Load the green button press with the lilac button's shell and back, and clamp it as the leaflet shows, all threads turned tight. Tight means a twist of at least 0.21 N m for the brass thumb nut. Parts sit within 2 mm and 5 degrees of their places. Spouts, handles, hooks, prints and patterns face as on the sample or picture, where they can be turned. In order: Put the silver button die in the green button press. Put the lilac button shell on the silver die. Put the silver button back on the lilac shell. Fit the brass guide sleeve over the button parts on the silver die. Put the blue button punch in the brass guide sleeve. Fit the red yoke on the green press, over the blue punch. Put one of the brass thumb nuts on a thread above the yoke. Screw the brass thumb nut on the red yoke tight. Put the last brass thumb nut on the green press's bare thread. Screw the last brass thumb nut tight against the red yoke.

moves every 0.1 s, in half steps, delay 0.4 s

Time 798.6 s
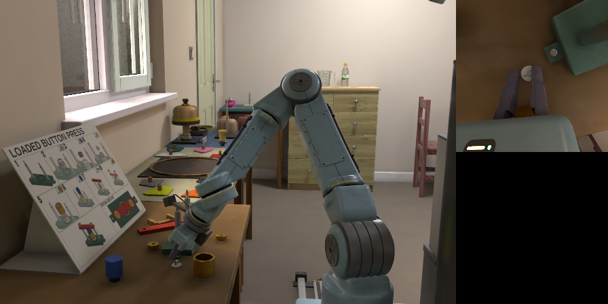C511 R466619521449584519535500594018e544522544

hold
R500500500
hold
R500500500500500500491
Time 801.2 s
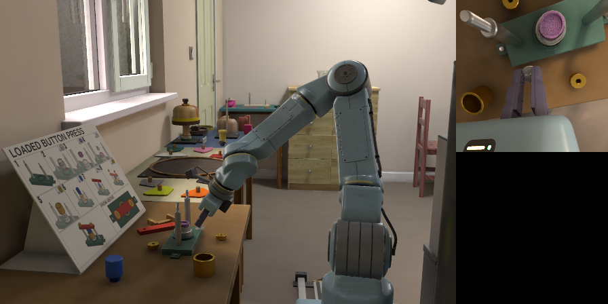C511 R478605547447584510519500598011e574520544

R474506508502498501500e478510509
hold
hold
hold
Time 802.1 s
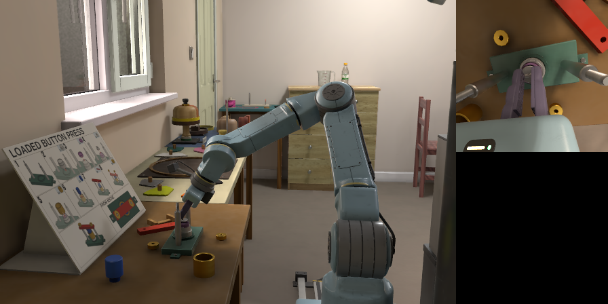C511 R466605556447584507512500599011e569530554

R500512500
R500510500
R500506500
R500500500
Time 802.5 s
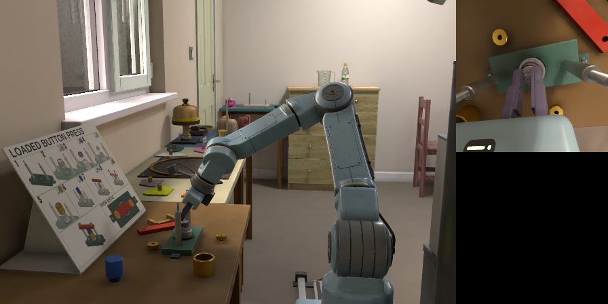C511 R467607556447584507512500599011e568530555

hold
hold
hold
hold
hold
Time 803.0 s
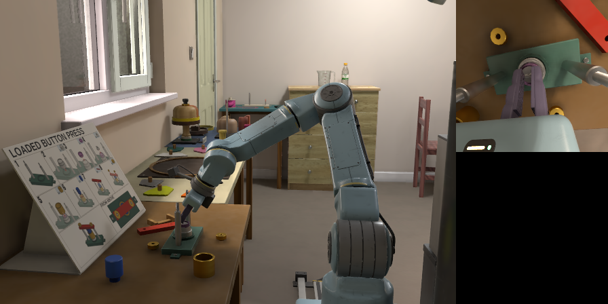C511 R466608556447584507512500599011e568530555

R501500503
R501500503500500500510
R501500503500500500509
R499500502
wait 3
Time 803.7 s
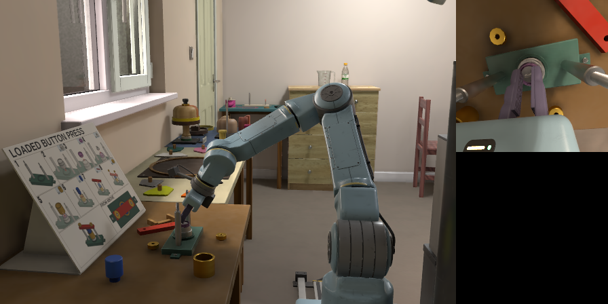C511 R467608556447584507512500599021e568531555

R500500500500500500489
hold
hold
R500500500500500500496
hold
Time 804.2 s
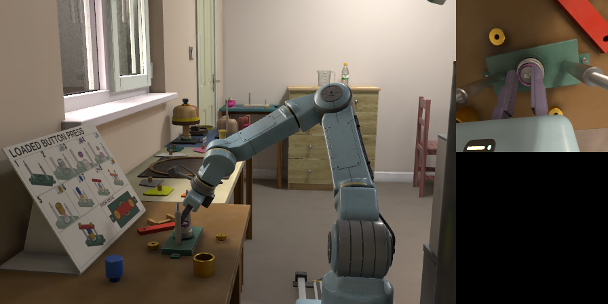C511 R467608557447584507512500599018e568531555

hold
hold
hold
R500500500500498500500
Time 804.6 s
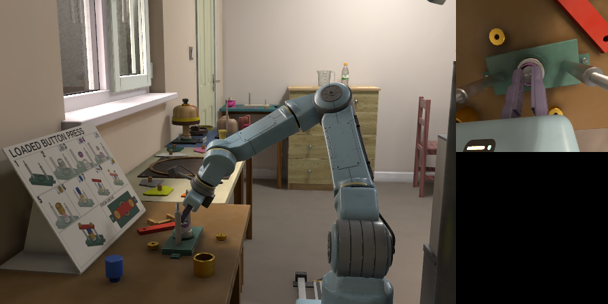C511 R467608557447584507512500599011e568531555

R499500497500496500500
R498500499500494500510
R500500500500496500509
hold
R500500500
hold
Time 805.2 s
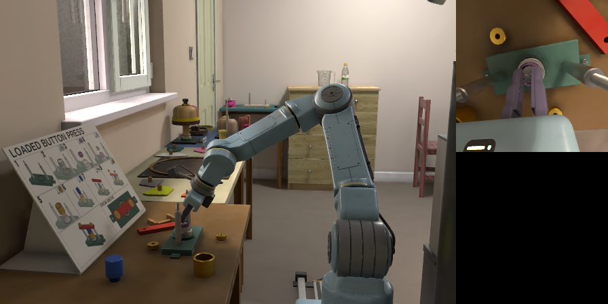C511 R466608556446584505509500600014e568532556

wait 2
R499486502
R501470503
R502454501498504499500
R502446494500508500540
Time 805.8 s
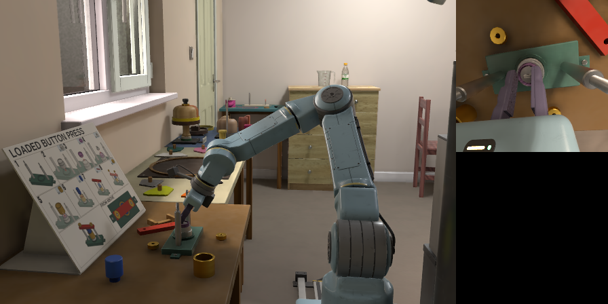C511 R466608557446584505509500600020e568532556

R511452474500524500540
R522466455500542500540
R524484447501550503534e481410394
R524498449501548503500
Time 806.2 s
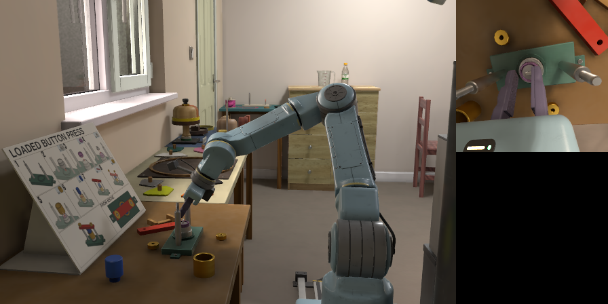C511 R467600557447584506511500599020e571528553

R522504434499544502500
R523510419499540502500
R524514411500538500500e459458410
R526516435500546500500e460472430
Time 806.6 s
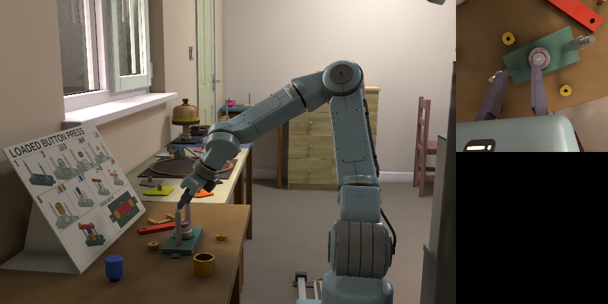C511 R471595551451584523542500591036e567510532

R531520445499552502500e461484447
R530520436501554503500e459492459
R532520437502556501500e457498477
R534520438500556500500
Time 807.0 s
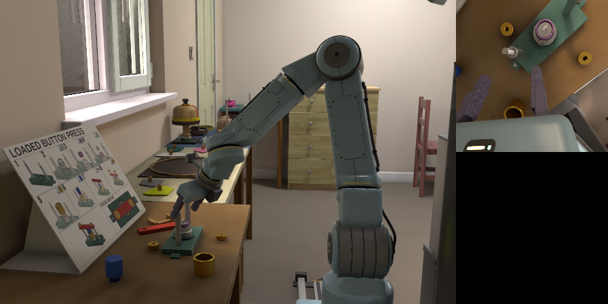C511 R477597536461583539571500571062e558501511

R532522437500556500500
R531524439502556501500
R528524442503550499500
R523526457501538498500
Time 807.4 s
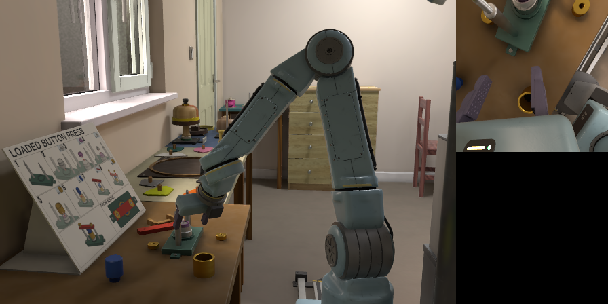C511 R484601523479583553593500536062e549500505

R513522475500522500500
R506514487500510500500
hold
hold
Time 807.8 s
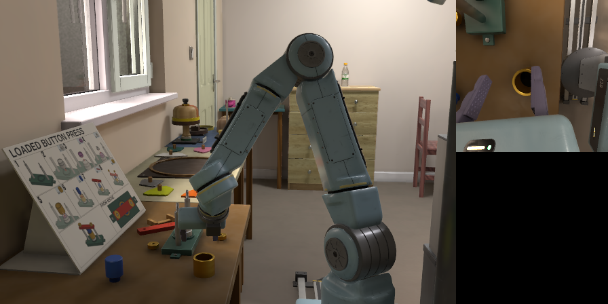C511 R490606510501582558600500498062e536503507

hold
hold
R498520499
R498542499e457528534
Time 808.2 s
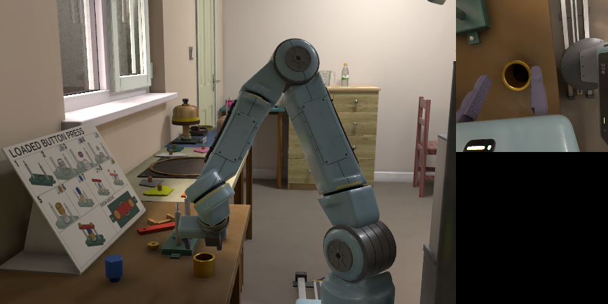C511 R492608508505582557600500491062e533505508

R494548500
R494538500
R496520499
hold
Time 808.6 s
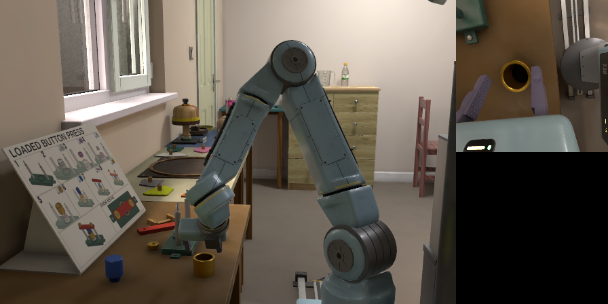C511 R491613508505582557600500491062e529507511

R500500500
R500500500500500500483
hold
R500500500
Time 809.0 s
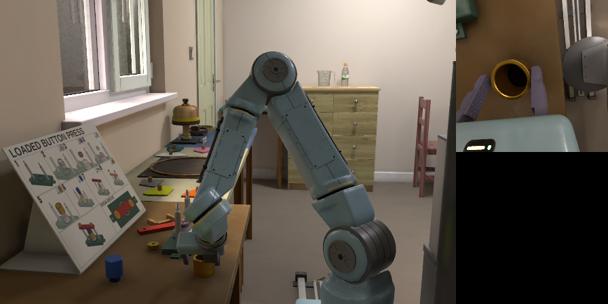C511 R491618508505582557600500491062e523511514

hold
hold
hold
hold
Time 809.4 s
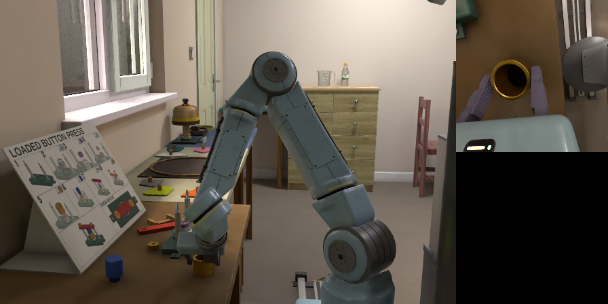C511 R491618508505582557600500491050e523511514

R500500500500500500490
hold
hold
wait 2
R500492500
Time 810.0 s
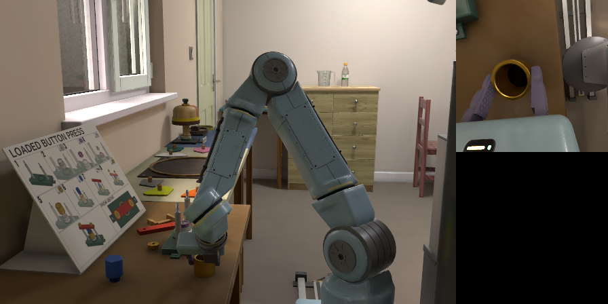C511 R491618508505582557600500491050e523511514

R501482503
R509470510499498502500
R519460519500492500500
R525458540500478500500
R524462561500466500500e601448431
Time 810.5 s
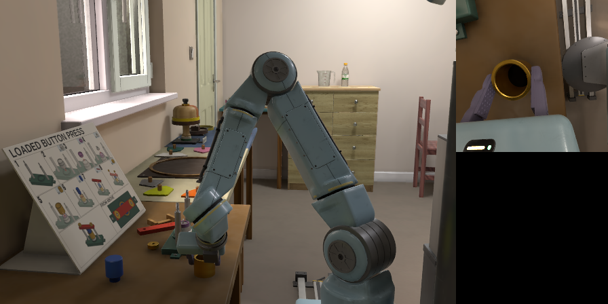C511 R491617508505582557600500491050e525510513

R516468571500458500500e591456417
R504472571500454500500
R495476572500452500500
R489478570500450500500
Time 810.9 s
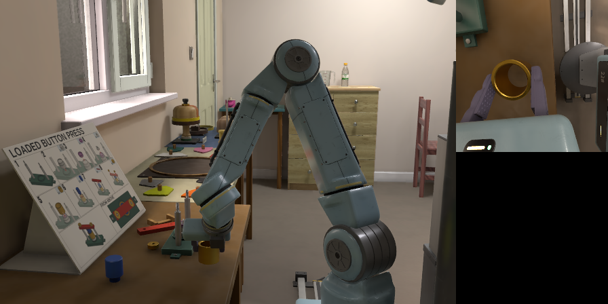C511 R494609515498582557600500503050e543501504

R484480566499450502500
R479482563499452502500
R476482557502456501500
R475486549500462500500
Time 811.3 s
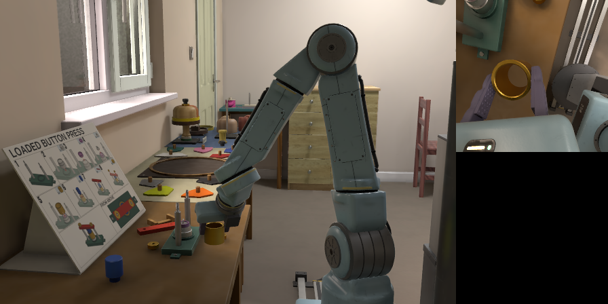C511 R495603530479582553593499537050e555496493

R475488542500464500500e519510551
R475490538500466500500e529516569
R475490538500468500500e541524586
R471492535500468500500
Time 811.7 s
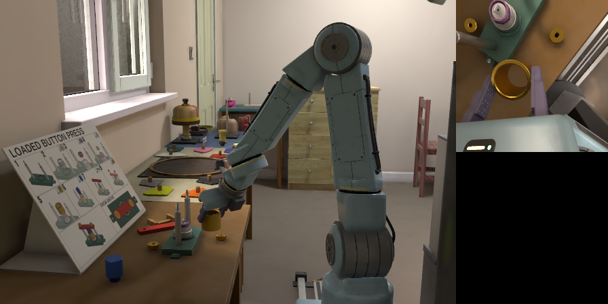C511 R490600543462582543575500566050e557497497

R467492535500466500500
R458492537500462500500
R450496536500460500500
R437504529500462500500
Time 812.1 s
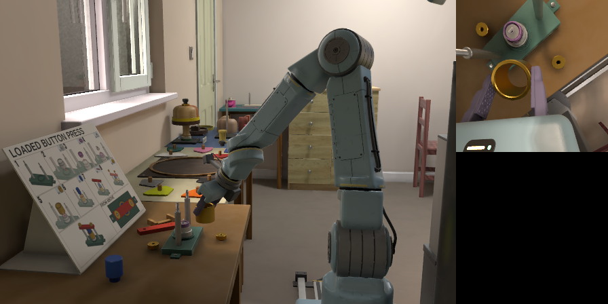C511 R484598552453582532556500583050e566502515

R441516518500470500500
R464528507
R487526500500496500500
R499514497
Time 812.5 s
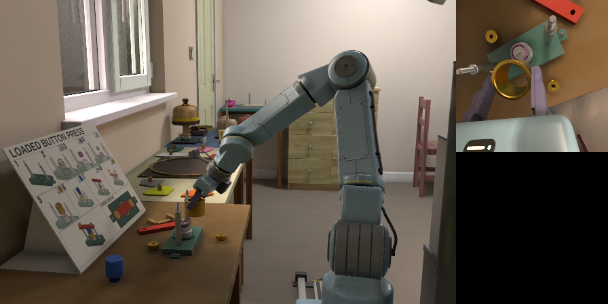C511 R475597559446582518531500595050e572517541

hold
hold
hold
R500500500
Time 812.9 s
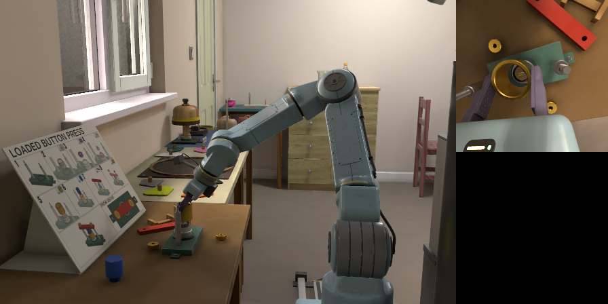C511 R468602561444582512521500598050e568522547

R500506500
R500510500
R500510500
R498510499
R498510499
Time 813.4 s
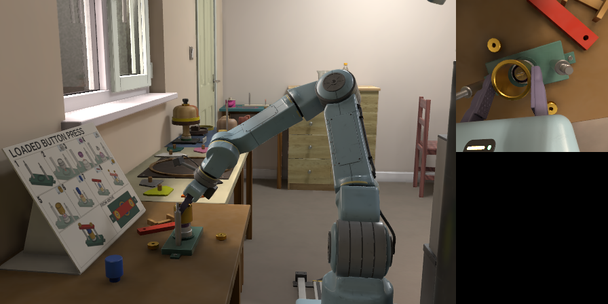C511 R468602561444582512521500598050e568522547

R500510500
R502510501
R500512500
R500512500
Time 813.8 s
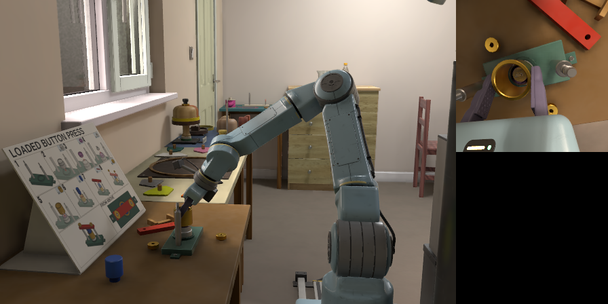C511 R468605561444582512521500598050e566522547

R500510500
R500508500
hold
hold
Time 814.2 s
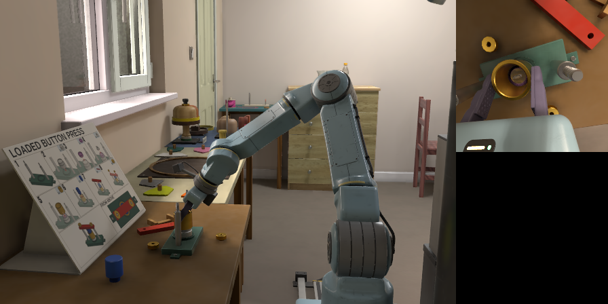C511 R468607561444582512521500598050e565523547

hold
R502502501
R502502501500500500510
R502502501500500500507
